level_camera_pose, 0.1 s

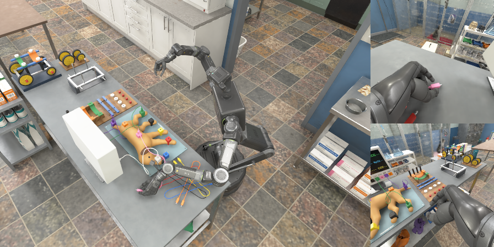R -139 1194 1476, -13 75 -65, -98 0 20, 9, tips 14 30 124, 15 64 126, 6 43 74, -10 40 66, -21 39 60. L -201 1425 681, -70 71 10, 15 1 99, 10, tips 15 -29 124, 15 -65 125, 6 -43 74, -10 -40 66, -22 -39 59. Base. Camera 1446, 3 76 65, 100 -5 0
R465799619487575435402500520009t500500500i500500500m500500500r500500500l500500500 L450856420430571510515501599010t500500500i500500500m500500500r500500500l500500500 B500500500

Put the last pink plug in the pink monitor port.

R466798619487574435402500520009i499500500l501500499 L450858420430571510515501599009t500499500
